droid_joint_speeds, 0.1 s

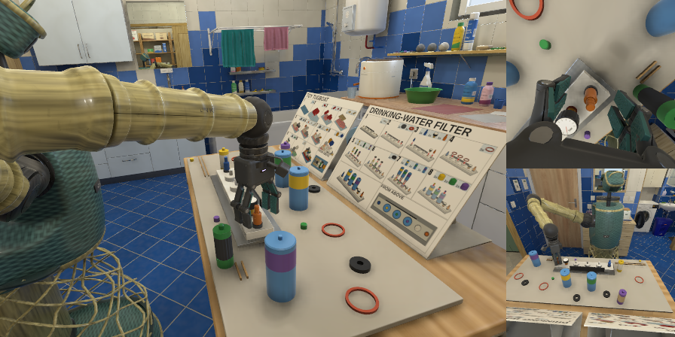R joints 145 58 37 115 -68 -77 105, 641 -369 82, 0 0 -100, -90 -44 -1, 75. Torso joints 474. Base. Camera 495 -935 431, 22 90 -37, 96 -26 -5

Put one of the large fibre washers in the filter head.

[0.10, -0.02, 0.02, -0.01, 0.09, -0.08, -0.01, 0.33, 0.001, 0.000, 0.000, 0.00]
